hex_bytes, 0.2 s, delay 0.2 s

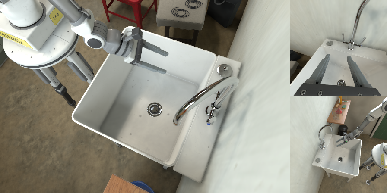R 18 589 364, 80 59 -5, -15 12 -98, 56. Camera 1657, -7 93 37, 100 8 0

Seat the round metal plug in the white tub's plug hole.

841713A1480F7B67A662F
